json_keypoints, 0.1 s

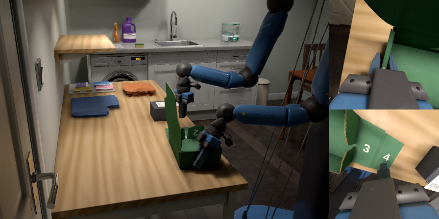R 509 -228 87, 0 0 -100, 55 -83 0, 0. L 546 125 28, 54 16 -83, 5 -99 -15, 24. Base. Camera 880 1118 626, -19 -92 -34, -98 20 1
{"right": {"points": [509.2, -228.2, 206.7, 503.9, -219.7, 86.7, 515.0, -236.3, 86.7]}, "left": {"points": [481.0, 106.6, 127.2, 546.7, 103.5, 24.4, 544.5, 147.0, 31.2]}, "base": [0.0, 0.0, 0.000]}

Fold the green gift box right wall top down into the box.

{"right": {"points": [507.0, -263.0, 183.5, 504.6, -253.3, 63.5, 509.9, -272.6, 63.5]}, "left": {"points": [480.1, 106.2, 117.1, 548.0, 106.0, 15.8, 545.0, 148.7, 23.0]}, "base": [0.0, 0.1, 0.000]}
